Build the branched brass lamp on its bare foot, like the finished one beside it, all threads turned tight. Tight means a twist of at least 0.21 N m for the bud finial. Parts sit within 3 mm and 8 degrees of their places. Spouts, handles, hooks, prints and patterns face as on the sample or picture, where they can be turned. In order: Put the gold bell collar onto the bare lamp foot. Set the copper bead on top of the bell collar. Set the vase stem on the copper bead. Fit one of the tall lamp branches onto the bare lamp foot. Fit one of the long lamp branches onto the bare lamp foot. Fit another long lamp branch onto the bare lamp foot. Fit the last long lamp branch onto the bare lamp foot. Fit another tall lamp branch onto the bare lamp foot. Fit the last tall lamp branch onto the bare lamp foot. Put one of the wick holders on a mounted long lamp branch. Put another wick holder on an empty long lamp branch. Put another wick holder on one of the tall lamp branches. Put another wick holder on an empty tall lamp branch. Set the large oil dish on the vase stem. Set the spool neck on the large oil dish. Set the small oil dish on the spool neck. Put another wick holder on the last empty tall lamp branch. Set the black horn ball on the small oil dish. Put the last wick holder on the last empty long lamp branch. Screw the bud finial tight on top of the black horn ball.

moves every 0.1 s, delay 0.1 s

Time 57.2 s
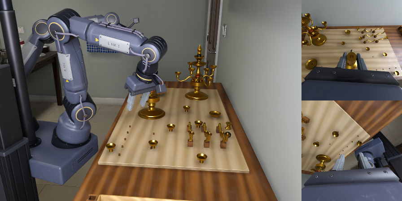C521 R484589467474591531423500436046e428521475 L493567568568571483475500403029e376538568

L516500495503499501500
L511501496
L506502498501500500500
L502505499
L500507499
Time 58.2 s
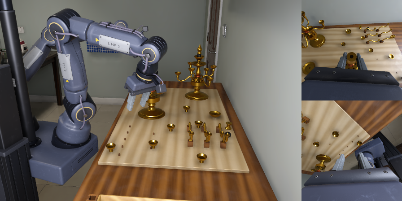C521 R485589467474591531423500436046e428521475 L502579565567573486476504403029e385543565

L498539500
L498536500
L498532499
L499523499
L498514500
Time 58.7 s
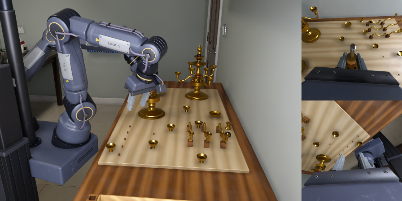C521 R485589467474591531423500436046e428521475 L502599565567573486475503403029e385546569

L498506500
hold
hold
R502503505498493498482 L499500500500500500513
R506507510496485496500
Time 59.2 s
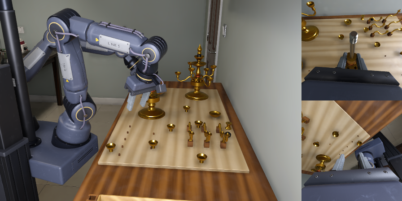C521 R485589467474591531423500436046e428521475 L502603565567573486476504403029e385547570

R509508512496482495500
R509507513496483496500
R509507513497483495500
R508507512497483495500 L497498500
R508507512497483495500 L487489502
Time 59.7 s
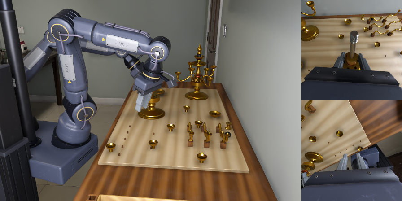C521 R489593473474595517446500416028e429521474 L502603566567573486476503403042e385547570

R509507512498483495500 L477481506
R509507512498483494500 L470482510
R510507512498483494500 L466487512
R511508510499483494500 L465491513499500500500
R513508509500482494500 L464492514
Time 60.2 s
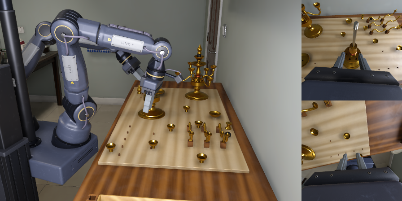C521 R495598480479598505475499403028e431522472 L490597569567573486476504403042e374539573

R514509506499483494500 L464493514e468490512
R515509505500483494500 L464492515
R515508504500483494500 L465493514499500501500
R516508504500483494500 L464492514
R516509505501483494500 L464493514
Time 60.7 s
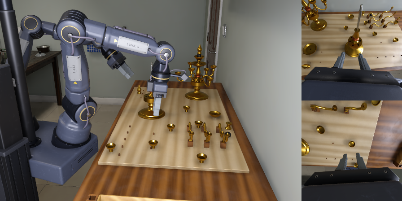C521 R503603484489599499508500400028e435522473 L471593577567573485476502403042e356533578

R516509505502483494500 L464493514499501500500
R516508505502483494500 L464493515
R516508505502483494500 L465493515499500501500
R516508505502483494500 L466493513
R516508504502483494500 L470493512e474498499
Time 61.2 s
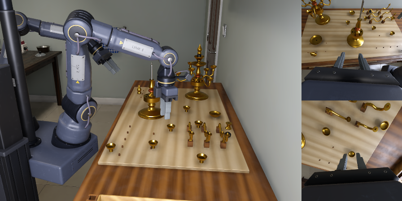C521 R513608487500600500539500408028e440522475 L452590585567573484475501403042e338529579

R515507502503483495500 L480496507
R516508500503482495500 L489498504
R516508498504483495500e512501508 L496499501
R516507497504483496500e514500512 L498499500
R515507495504482496500e518499524
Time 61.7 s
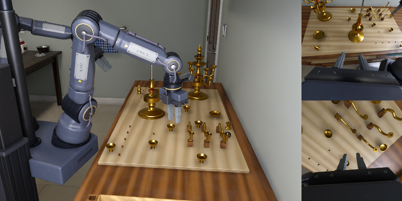C521 R522613488508599507567500426028e446522479 L443588589566573483475500403042e330529578

R515506495504482496500e524499543
R516505495504483496500e530504553
R516506496505483496500
R514507496505482497500
R512505496506482497500
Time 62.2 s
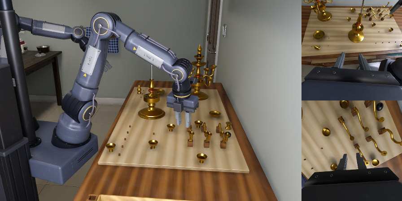C521 R531617486510598518587501450028e459524500 L443588589566573483476500403042e330529578

R510504497506482497500
R507503498506482497500
R506503499505484498500
R505502498504486499500
R503501499503490499500
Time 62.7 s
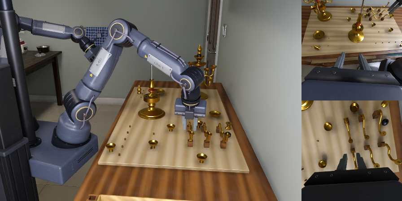C521 R536619485506595531598500481028e472531504 L443588589566573483476500403042e330529578

R500500499502495499500
R499499499501498500500
hold
hold
hold
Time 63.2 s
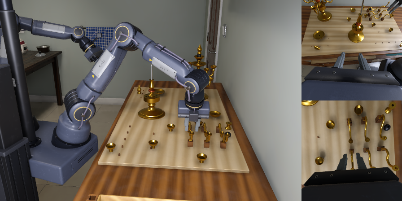C521 R538620484503594534600500491028e476534504 L443588589566573483476500403042e330529578

hold
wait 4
R498509500
R498519501
R499521501
R499515500
